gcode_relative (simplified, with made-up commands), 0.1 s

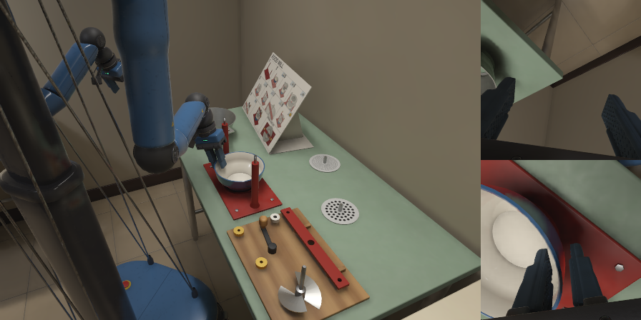R 317 -233 64, -2 -30 -95, 0 95 -30, 22. L 400 176 242, 38 -2 -92, 6 100 0, 94. Base. Camera -483 -642 721, 75 31 -58, 37 -93 -2

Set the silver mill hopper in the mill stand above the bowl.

T1 G91 G1 X-0.3 Y2.1 Z6.0 A0.5 B-0.2 C0.0 S22.3
T2 G91 G1 X-0.7 Y7.6 Z-2.1 A-0.2 B-0.5 C0.5 S94.0
